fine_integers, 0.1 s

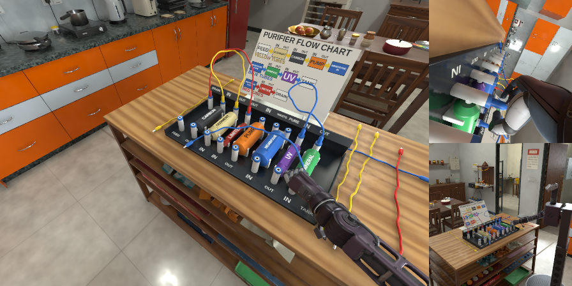R 562 -86 99, 93 -3 -37, 10 98 16, 16, tips 14 19 90, 14 59 91, 5 37 62, -8 34 53, -18 33 47. Base. Head 22 46. Camera 126 28 616, 65 26 -72, 37 -93 0
56191,-8581,9882,1994,19388,866,1649,1383,1906,9036,1397,5943,9122,530,3685,6156,-799,3414,5271,-1826,3311,4748,0,0,0,3812,7980

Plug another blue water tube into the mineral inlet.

54882,-8474,10432,1990,19394,868,1618,1356,1860,8989,1391,5997,9105,531,3669,6240,-800,3418,5441,-1726,3211,4948,12,0,1,3803,7980
